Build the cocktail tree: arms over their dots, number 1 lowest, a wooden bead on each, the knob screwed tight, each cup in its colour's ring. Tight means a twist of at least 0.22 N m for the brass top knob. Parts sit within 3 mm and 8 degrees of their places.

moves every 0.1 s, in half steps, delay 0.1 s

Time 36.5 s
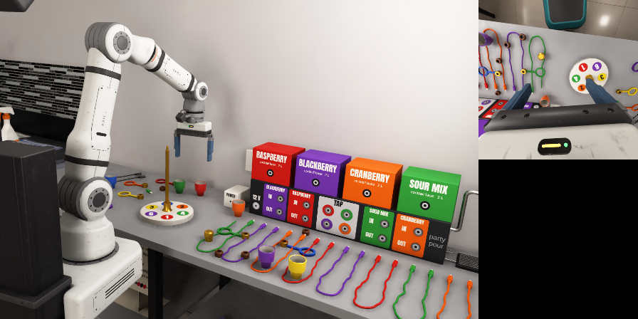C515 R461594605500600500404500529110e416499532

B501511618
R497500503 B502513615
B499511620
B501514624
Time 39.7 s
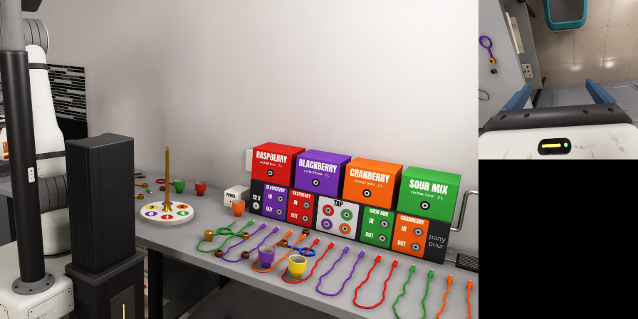C515 R300594597500600500449500414110e359499536

B543524482
B538524482
R502498499 B531524482
B522524482
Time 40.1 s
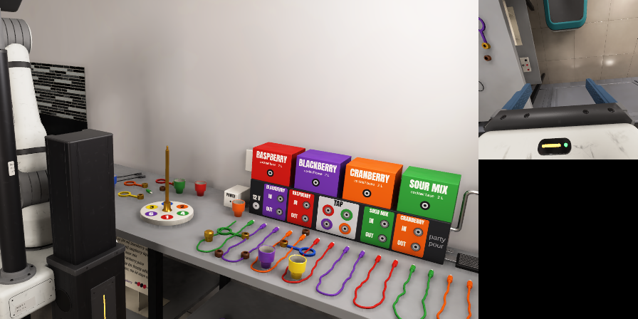C515 R284594606501600500449500414110e345499545

B511524481
B504524477
B501523472
B501522467
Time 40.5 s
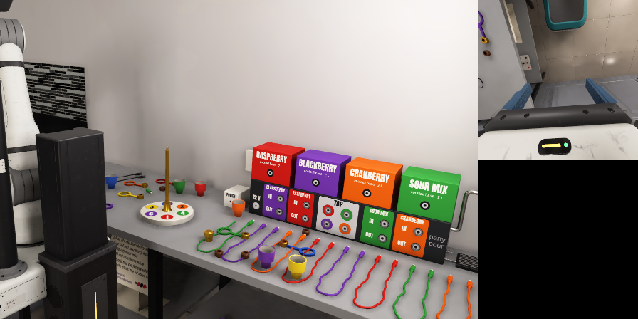C515 R281594611501600500448500415110e340499548

R499502503 B501522455
R503500501 B502522444
B503522432
B504521419
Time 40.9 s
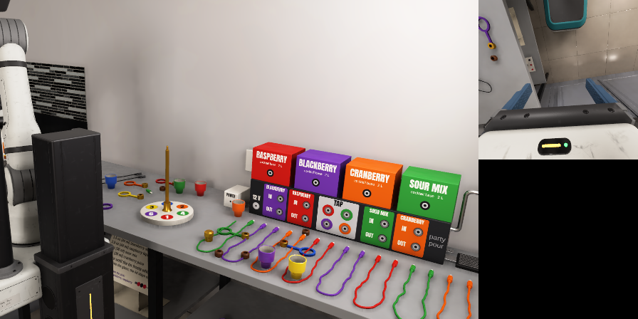C515 R287593617500600500442500419110e341499550

R501500502 B505521406
B505520395
R503500501 B505519385
R503500501500502500500 B505518377
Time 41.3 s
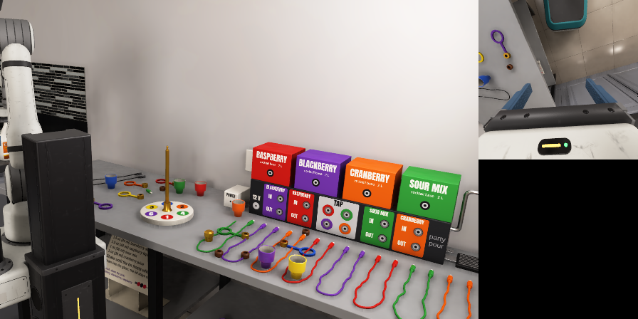C515 R301593629500600500430500428110e344499555

B504517370
B505514367
R501502502 B504513364
B504512364
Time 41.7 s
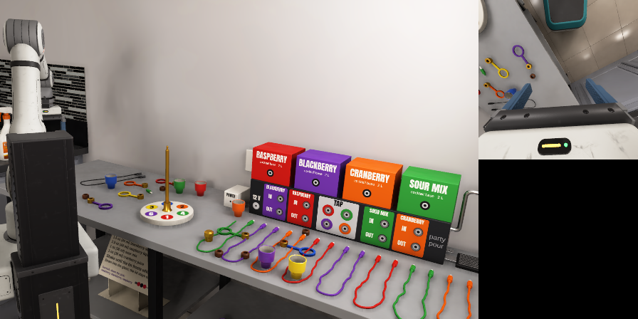C515 R323593641500600500416500446110e349499560

B503510369
B504506383
B503505390
B502505397
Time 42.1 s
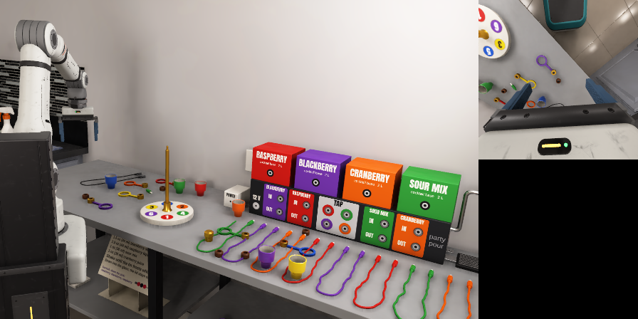C515 R352593649500600500405500469110e357499564

B503502411
R498498501 B504499427
B503500436
R497498497 B503500449
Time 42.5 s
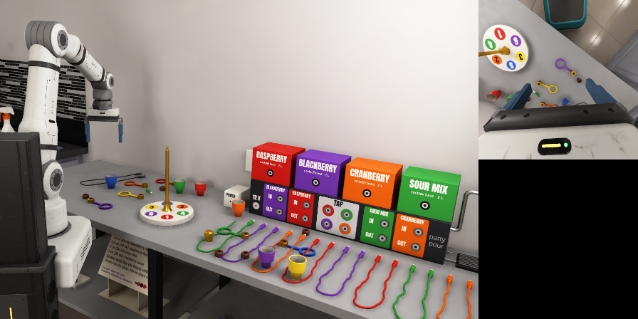C515 R375594650500600499401500488110e363499565

R497500497500498500500 B503498464
R501502502
hold
R496498499
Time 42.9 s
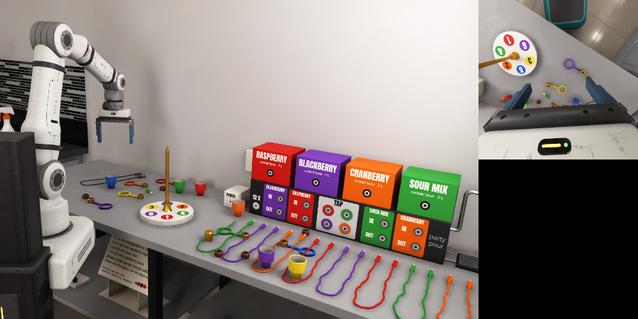C515 R384594649500600499400500495110e365499565

hold
hold
hold
R500500500 B500500500
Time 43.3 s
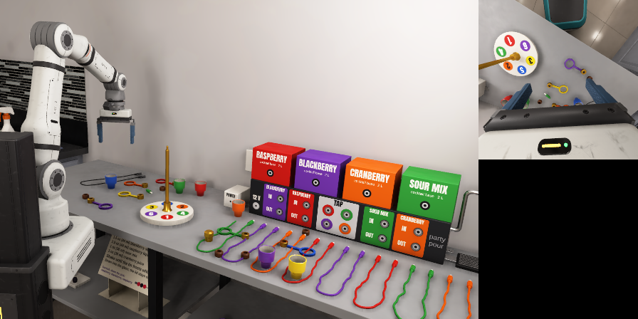C515 R384594649500600499400500496110e365499565

R505504509500498500500
R511508519497496499500
R518518534494488500500
R525532547489478499460
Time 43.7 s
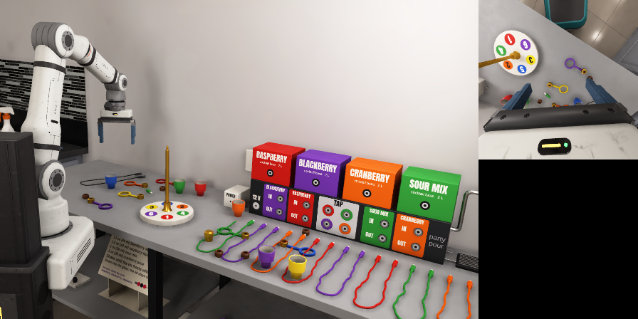C515 R385594651500600499400500494110e366500567

R534546562482468498460
R542558572477458493460
R547568581473450490500
R552574588473444488500
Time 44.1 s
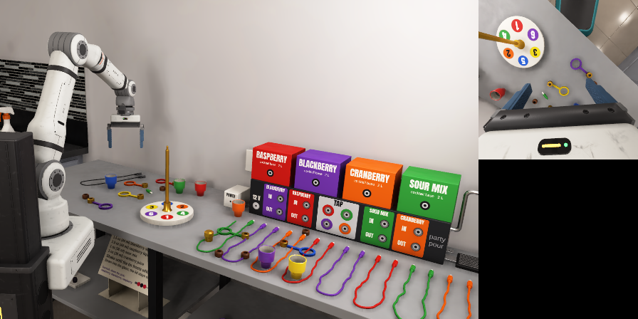C515 R392603662503599488403500474110e370507586

R555576591473440484460
R558576594472438480460
R557572597475438477460
R558568601476440474500
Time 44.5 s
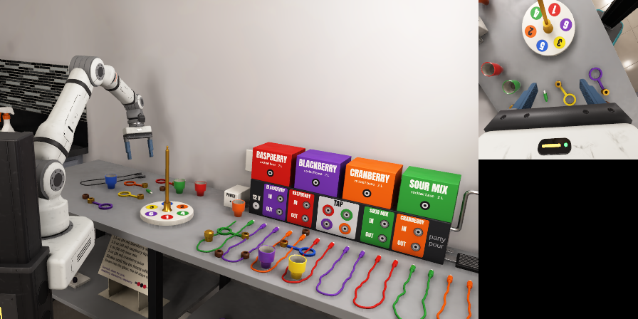C515 R402618680521594473422500438081e374526612

R559564604479440471500
R560564606483438468500
R561560610486438465500
R560556613489440463500
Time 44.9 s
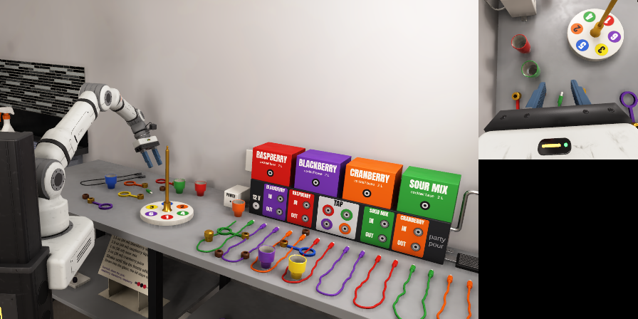C515 R414632701549583473454499411050e373550630

R557552609494444464500
R552550603496448465500
R543542587500456470500
R533538571503464478500
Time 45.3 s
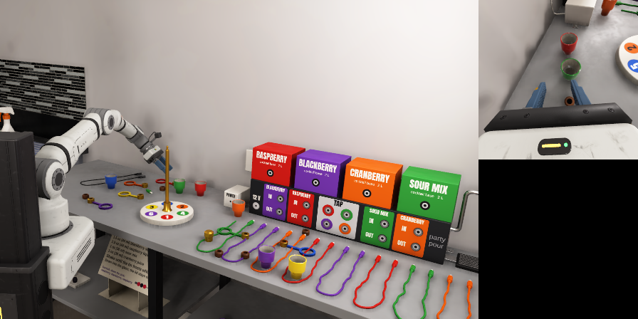C515 R426643722574567492490499400050e372574639

R524528551503474484500
R518520534502482489500
R511514519502490493500
R508510512
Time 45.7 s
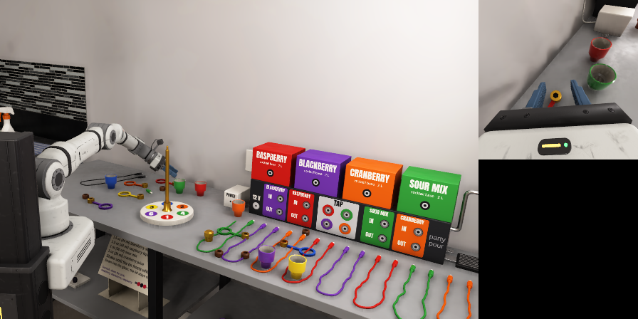C515 R431650733582557507509499400050e373586641

R506506504502498499500
R503504503
hold
R500500500
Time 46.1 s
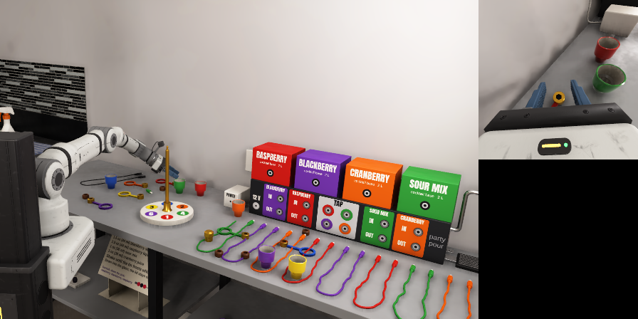C515 R432651735582556510512500401050e373589641

hold
hold
hold
hold
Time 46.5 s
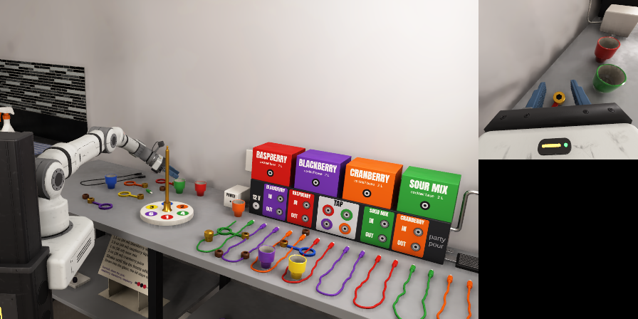C515 R432652735582556510512500401050e373589641

R498512501500498500500
R496524499500498500491
R494538500
R494540502
R498536501
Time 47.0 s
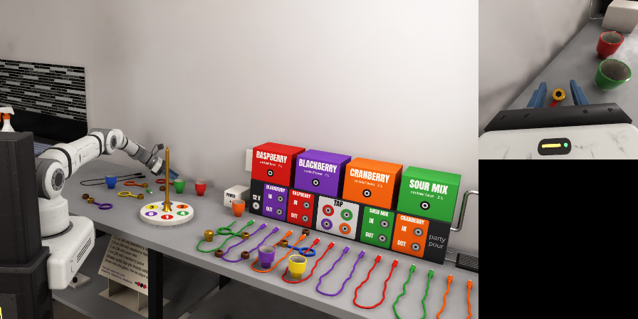C515 R431656735582556510512500401043e373592641

R500526500
R500516500
R500508500
hold
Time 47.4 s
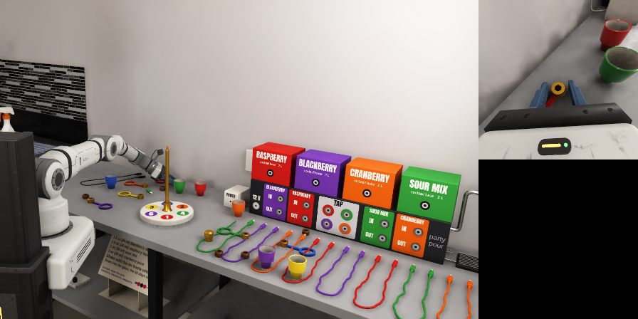C515 R431662735582556510512500401041e373598641

hold
R500502500500498500460
hold
R499502498500500500500
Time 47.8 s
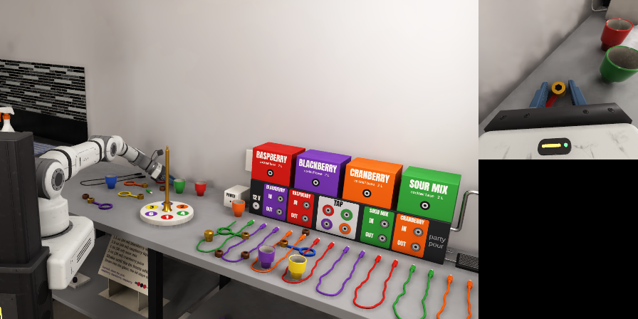C515 R431662735582556511513500401041e373598641

hold
hold
hold
R501502502
hold
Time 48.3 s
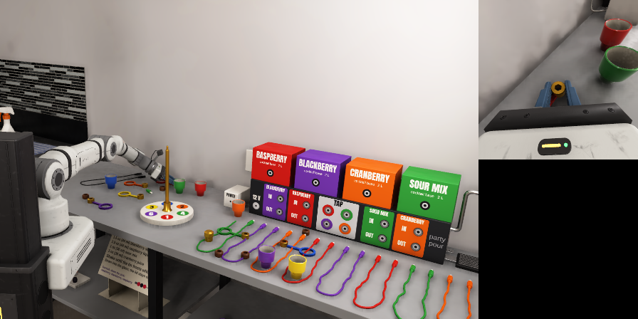C515 R431662735582556511513500401026e373598641

hold
hold
R500492500
R498480494500502500500
R488462479500510500500
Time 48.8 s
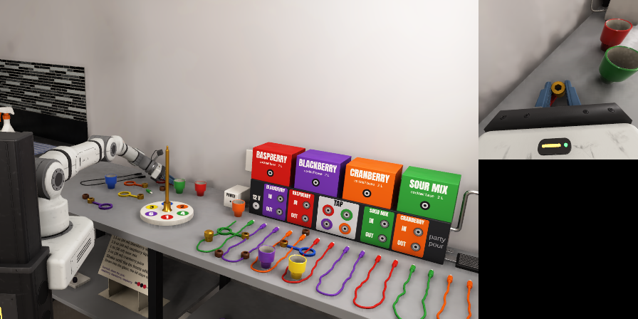C515 R431662735582556511513500401026e373597641

R476450455500518500500
R463440430500528500500
R453434408500536500500
R446430392500544500500
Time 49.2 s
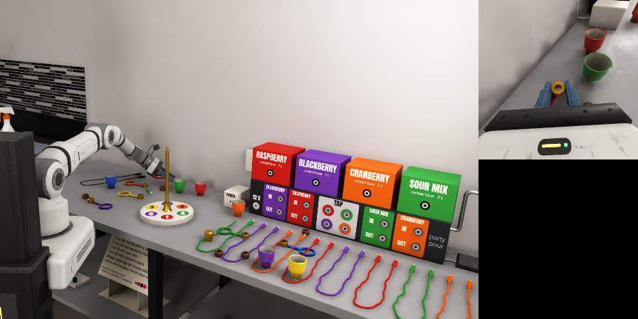C515 R427653727583556502502500400026e370583641

R439430386498548501500
R436432382498550501500
R435434381499550503500
R433434379500552500500
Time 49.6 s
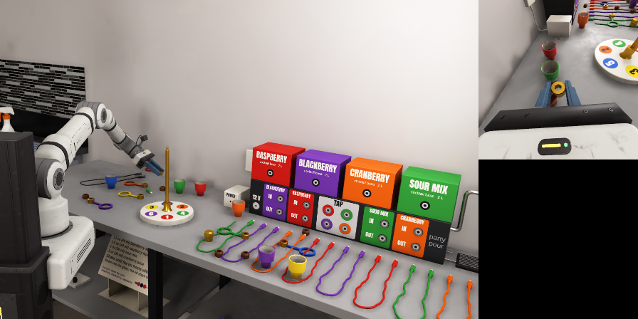C515 R416639705580556477472500404026e365563636

R433434379500552500500
R433436379498552501500
R433436379499554503500
R435436379498558501500
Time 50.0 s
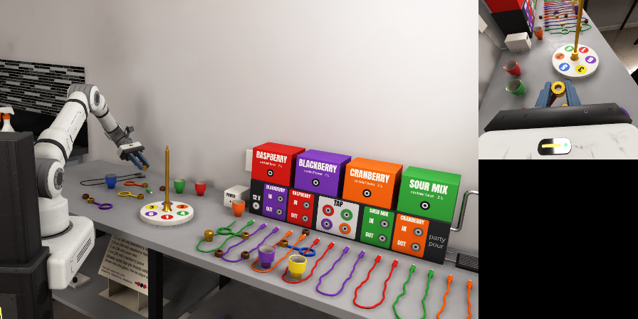C515 R402627681568556452442501419026e362547629

R439434377498562501500
R446432381498568501500
R454432385501574502500
R468436395499576503500
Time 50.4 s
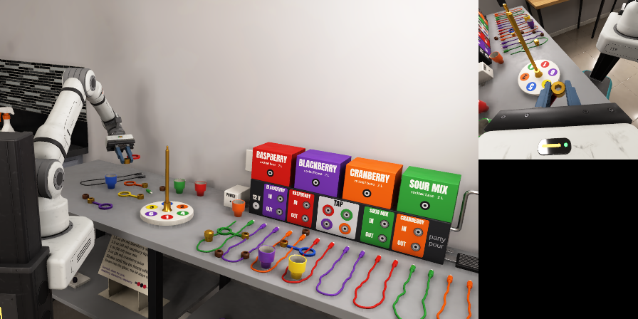C515 R390614657543556429414500449026e363532619

R481442407498576501500
R495446424498576501500
R505450435500576500500
R518456447500576500500
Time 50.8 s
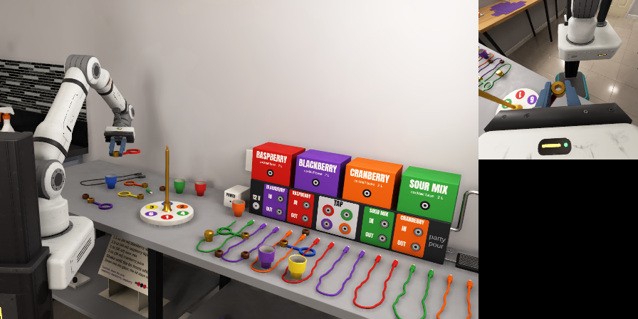C515 R386602638502556417400500498026e372522607

R527460457500576500500
R538464468501574502500
R547468475501574502500
R556472485498574501500
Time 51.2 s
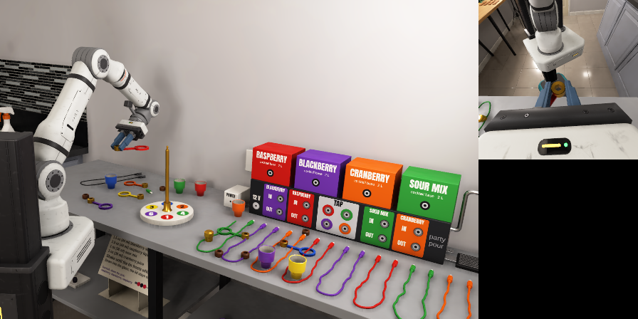C515 R391594629460556428413500549026e383515596

R566474494498574501500
R575476502500572500500
R580480504500572500500
R583482507500572500500
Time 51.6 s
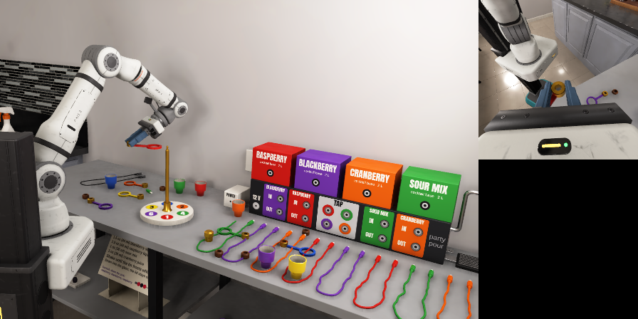C515 R404588627429555457448500586026e395514586

R587484512500574500500
R589484512499574498500
R589484512499574498500
R589486512500574500500
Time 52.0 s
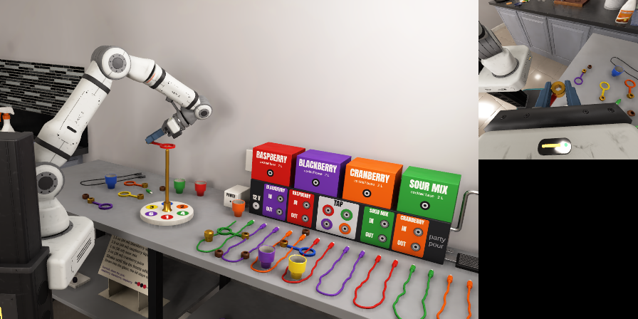C515 R421585629417555498497500600026e404514577

R587490512502572499500
R578496511502566499500
R564498507499558498500
R544504506500546500500
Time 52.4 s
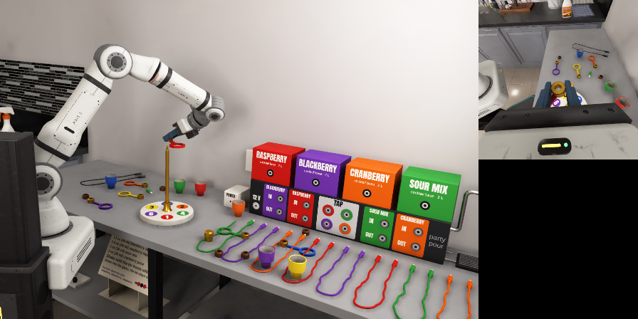C515 R438583631426555538545500589026e407512568

R527506505500534500500
R512512504500522500500
R501512504499512498500
R496508501
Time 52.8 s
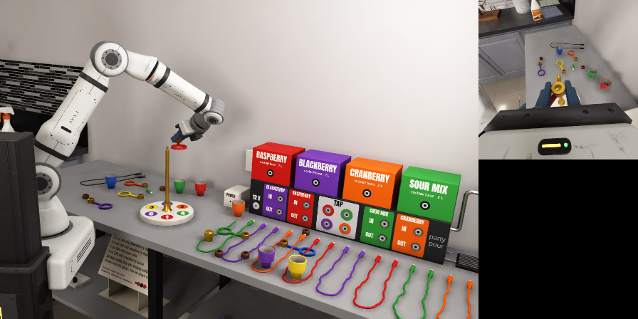C515 R445584633438555555567500575026e406510564

R496504499
R498502501500500500500
hold
R498500501
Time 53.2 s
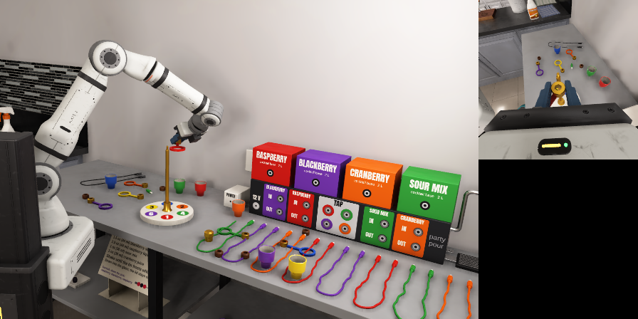C515 R445585633440556557568500573026e405510563

hold
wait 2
R492500507498500501500
R481502517497502499500
R464504531
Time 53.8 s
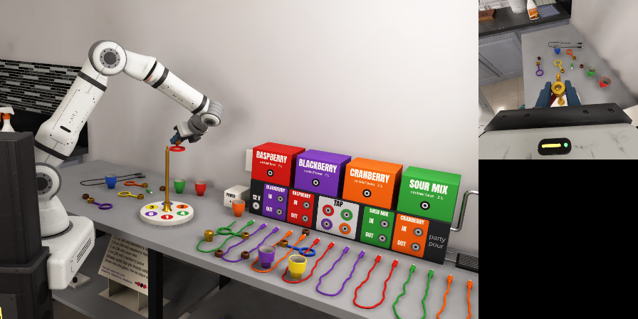C515 R444586633439556557568500573026e405510563

R456506538497502497500
R458506538497502497500
R466506531
R479512520
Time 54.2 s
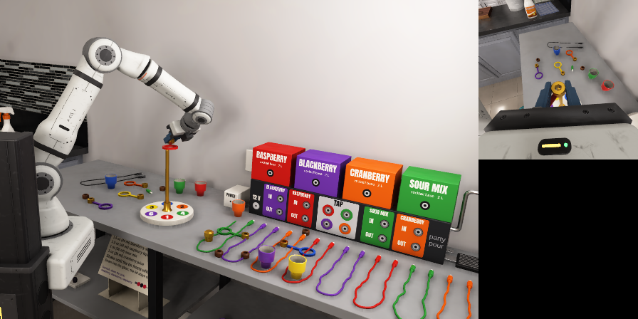C515 R436587640441558556569500572026e400508565

R489516510
R497522503
R498522501
R500524500
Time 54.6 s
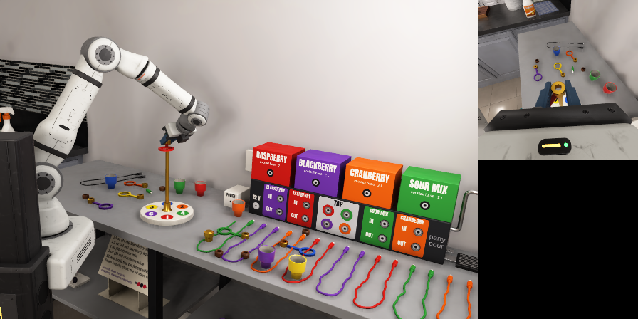C515 R433590643442558556570500572026e400508567

R500524500
R500526500497502499500
R500528500
R500544500500500500500
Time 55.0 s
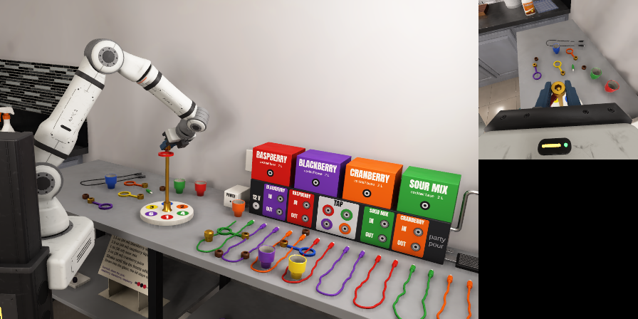C515 R433595643442559556570500572026e401509568

R497566499
R497590499
R498606501
R498614501
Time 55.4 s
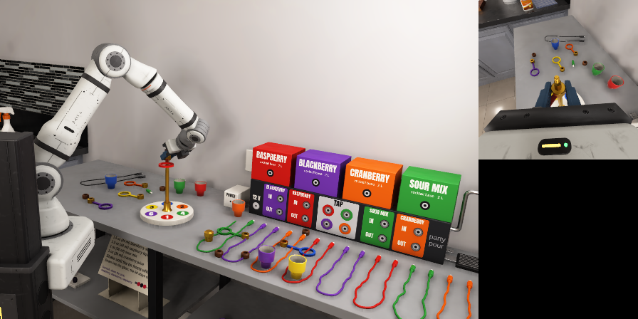C515 R433607643442558557570500571026e407513571

R497616499
R497616499
R498610501
R498594501
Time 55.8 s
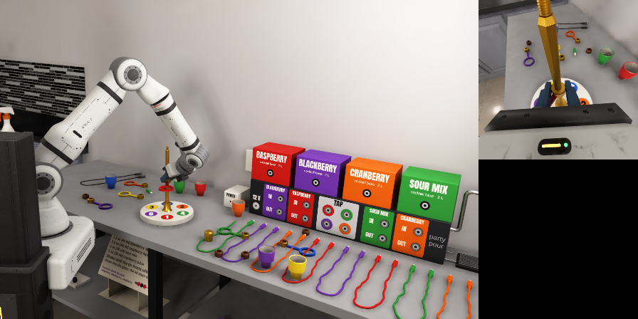C515 R433630643442558557570500571026e418523578

R498572501
R498550501
R497532499
R498518501
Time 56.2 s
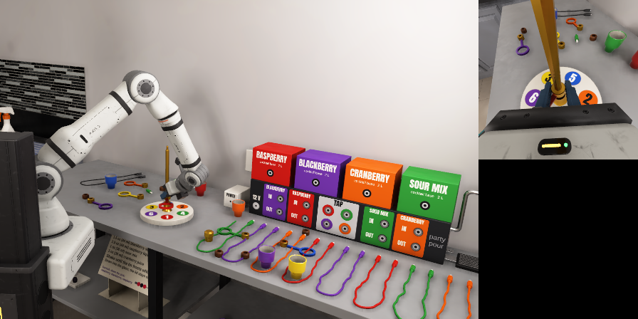C515 R433645643442559557570500572026e425532582

R498510501
hold
hold
hold
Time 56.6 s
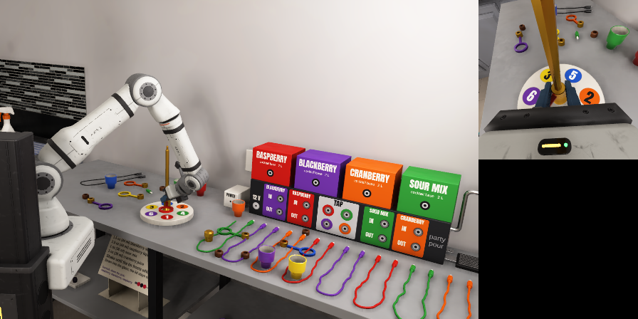C515 R433648643442559557570500572026e426534583

R498500501500500500514
hold
hold
hold
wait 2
